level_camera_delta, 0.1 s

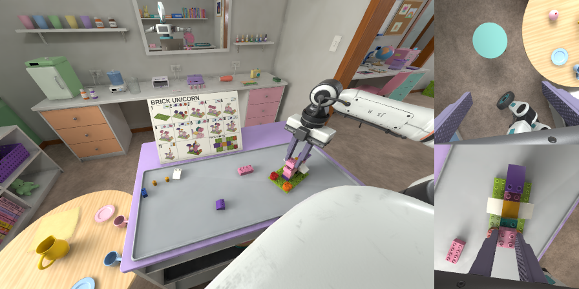R 287 406 386, 0 100 0, 59 0 -81, 31. L -510 352 -239, 0 100 0, -7 0 100, 128. Base. Head -37 40. Camera 531, 0 65 76, 100 0 0

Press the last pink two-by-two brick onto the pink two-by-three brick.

R501508500500500500469 E501500
